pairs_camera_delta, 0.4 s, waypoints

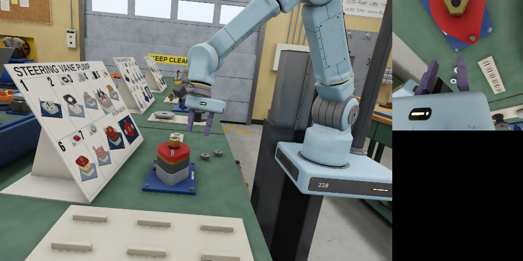R -12 -7 716, -20 98 3, -93 -20 30, 39. Camera 312, 9 -96 -28

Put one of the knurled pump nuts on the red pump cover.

position x=+44 y=+21 z=+67 rotation rx=+12.8 ry=-37.5 rz=-11.0
